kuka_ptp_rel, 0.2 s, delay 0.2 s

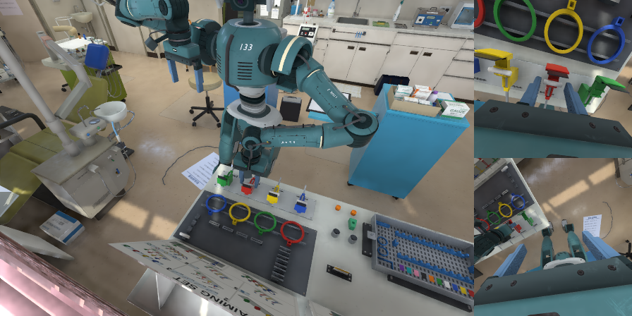R joints 118 17 -86 100 -61 96 -94, 352 -4 1228, 0 0 -100, 0 -100 0, 110. L joints 59 65 -82 125 67 -80 77, 340 253 909, 1 0 -100, 29 -96 0, 46. Torso joints 473. Base. Camera 780 549 1533, -57 -46 -69, -63 78 0

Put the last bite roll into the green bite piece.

L: PTP_REL {A1 2.91, A2 -2.72, A3 2.18, A4 -3.19, A5 3.39, A6 -3.33, A7 -1.30}
L: GRIP(49.0)
